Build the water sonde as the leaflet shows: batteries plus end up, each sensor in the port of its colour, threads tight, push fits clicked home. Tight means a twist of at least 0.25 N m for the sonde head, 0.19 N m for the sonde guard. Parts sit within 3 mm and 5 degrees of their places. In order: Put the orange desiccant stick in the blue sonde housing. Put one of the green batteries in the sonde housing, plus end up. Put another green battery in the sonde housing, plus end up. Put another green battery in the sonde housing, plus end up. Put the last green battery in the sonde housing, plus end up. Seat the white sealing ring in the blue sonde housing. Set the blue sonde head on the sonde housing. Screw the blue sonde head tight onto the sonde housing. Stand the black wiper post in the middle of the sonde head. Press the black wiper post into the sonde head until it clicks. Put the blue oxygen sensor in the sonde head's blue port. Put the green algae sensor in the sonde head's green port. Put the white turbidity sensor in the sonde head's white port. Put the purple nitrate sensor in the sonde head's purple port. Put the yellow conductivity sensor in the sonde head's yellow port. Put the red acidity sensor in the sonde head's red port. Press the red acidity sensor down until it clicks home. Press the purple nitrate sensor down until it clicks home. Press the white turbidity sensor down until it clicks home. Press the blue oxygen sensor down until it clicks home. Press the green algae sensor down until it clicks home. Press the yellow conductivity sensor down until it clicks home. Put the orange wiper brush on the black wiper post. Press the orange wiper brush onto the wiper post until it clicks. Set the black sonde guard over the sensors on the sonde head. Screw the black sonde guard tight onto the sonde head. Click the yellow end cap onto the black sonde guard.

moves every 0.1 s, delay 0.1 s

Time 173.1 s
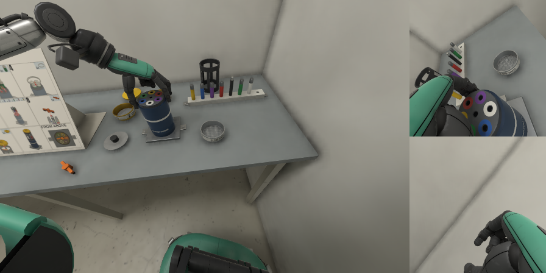C551 R542425313513582556518442580017t515524624i515570626m506543574r490540566l478539560e564477257 L457563335500600500406500466081t515500625i523404626m505405626r490457556l478458551e379523266 E513538

hold
Lt501482501m501510499
L500499498500499500500t500491501i500504501m501505500
Lt500501500i500499500m500500501
L500499498500499501500m500499500
L500500498500497501500t501501500i500499500m500499500
L500500499500481501500t501502500i500498500m500498500
L500500499500463500500t501503500i500497500m500497500
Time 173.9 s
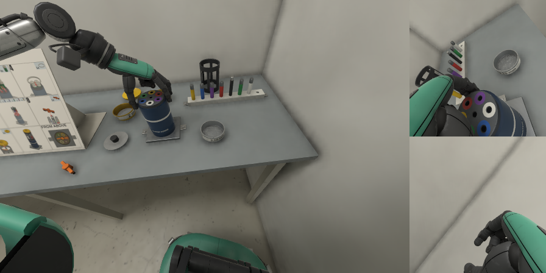C551 R542425313513582556518442580017t515524624i515570626m506543574r490540566l478539560e564477257 L457563335499600500408499462085t514502624i523402626m505403626r490457556l478458551e378524266 E513538

L500499499501452500500t500509499i500493499m500491500r500501502l500501501
L500499499501450500500t500508499m501492500r500502506l501502505
L500499500500450500500r500502504l500502504
L501499500500450500500r500503504l501501506e509486515
L501499501501450501500r500502504
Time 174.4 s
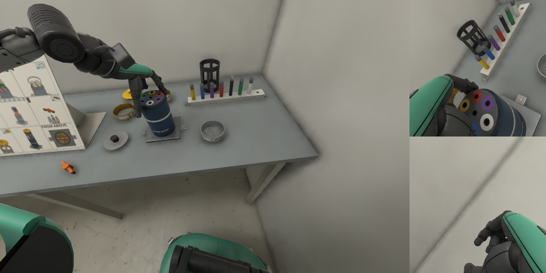C551 R542425313513582556518442580017t515524624i515570626m506543574r490540566l478539560e564477257 L456563335500600499465499406096t515511623i523394624m506394626r490459561l478460555e377525264 E513538

L501499500501450501500t500501500l501500504e521473530
L501500500500450501500m500500499l500500502
L500499500500453501500t500498501i500505501m500503499r500499502
L500500500500468501500t500494502i500507501m500505500e523482523
Lt500494501i500506500m500505500
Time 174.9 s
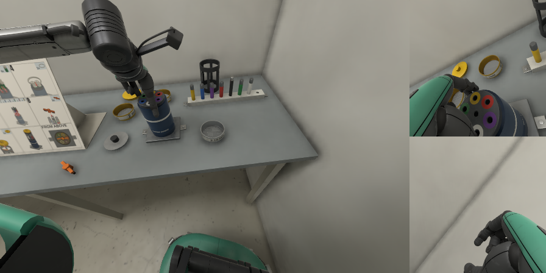C551 R542425313513582556518442580017t515524624i515570626m506543574r490540566l478539560e564477257 L457563335500600501546501411096t515511623i523398625m506395625r490460565l478461559e387514278 E513538

Lt500495501i500505500m500505500
Lt500496500i500505500m500505500
L500499499499500500500t500496500i500506500m500505500
Lt500496500i500501500m500505500
Lt500496500m501505500
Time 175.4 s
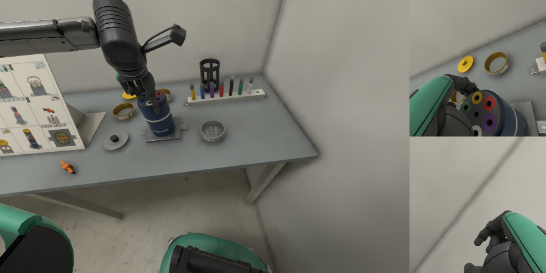C551 R542425313513582556518442580017t515524624i515570626m506543574r490540566l478539560e564477257 L457563335500600500551500414084t515503625i524404625m506404625r490460566l479461559e390511280 E513538

Lt500501500i500503501m501500500
Lt500494501i500507501m500503500
Lt501486501i500511501m500507500r500500497l500500497
Lt501480501i499513501m500511500l501500497
Lm500510500r500500497
L500500499500502500500i499513501r500500497l501499498
L500500499500509500500l500500498
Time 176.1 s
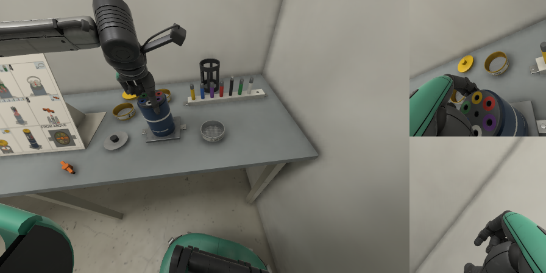C551 R542425313513582556518442580017t515524624i515570626m506543574r490540566l478539560e564477257 L457563335500600500551500414080t515500625i524405625m506405625r490460563l479461557e390511280 E513538

L500500499500516500500r500500497l500500498
L500500499500520500500t499482501r500500497l500500498
L501500499500521500500
L501500499500522500500t494481500r500499498l500499498
L501500499500522500500
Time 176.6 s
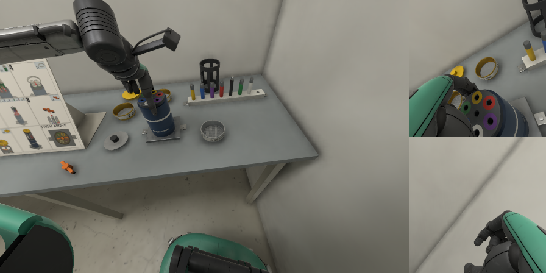C551 R542425313513582556518442580017t515524624i515570626m506543574r490540566l478539560e564477257 L456563335499600500529500404080t517500625i523405625m505406625r490460559l479460553e386515275 E513538

L501500499500522499500
L500500499500522499500t498482500r499499499l500499499
L500500499500522500500
L501500499500521500500
L501500499500517500500t494482500m502509499r500499499l500500499
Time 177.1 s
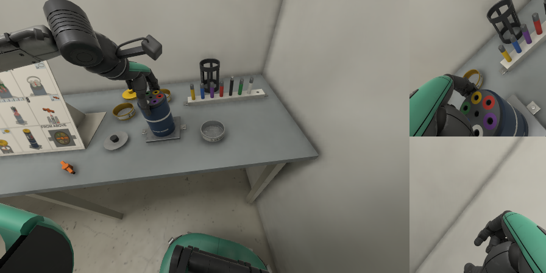C551 R542425313513582556518442580017t515524624i515570626m506543574r490540566l478539560e564477257 L456563335499600500493500400080t518500625i522404625m505406625r490459557l478458552e380521268 E513538

L501500498500512499500t492482500i502513501
L501499499500495500500t489482500r500498499
hold
hold
hold
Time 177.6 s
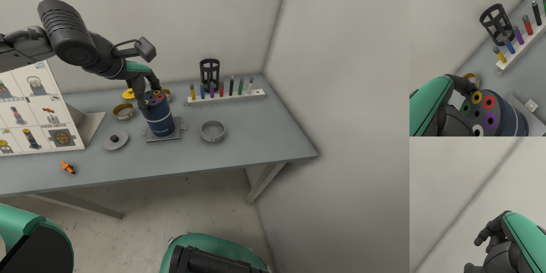C551 R542425313513582556518442580017t515524624i515570626m506543574r490540566l478539560e564477257 L456563335499600500488500401080t515500625i523405625m506406625r490457556l478458551e379522267 E513538

hold
Lt497491501i500506501m501504500
Lt499500500i499500500m499500500
Lt500501500i500499500m500499500
L500497499t500501500i501499500m500499500
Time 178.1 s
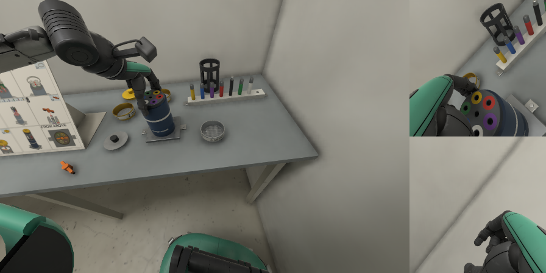C551 R542425313513582556518442580017t515524624i515570626m506543574r490540566l478539560e564477257 L456563335499600500488500401082t515501625i523404625m505405625r490457556l478458551e379522267 E513538

L500485500t500502500i501498500m501498500
L502472501500501499500t500502500i500498500m501498500
L512464507t500508499i500493500m501491500r500502504l501501503
L523466514500501500500t500508498i500493499m500491500r500501503l500501503
L536476523m500493500r500502507l501502506e529469532
